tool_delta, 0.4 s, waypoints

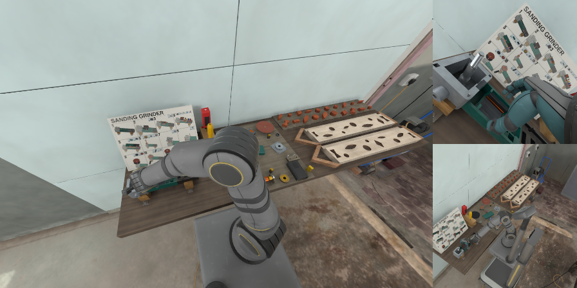R -263 585 299, -2 100 0, -28 0 96, 58, tips 13 4 104, 18 75 106, 3 75 105. Base. Camera 676, 0 76 65, 100 0 0

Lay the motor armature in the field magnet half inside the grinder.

R490508477500500477486t500507500i500494500m500494500 B500500500
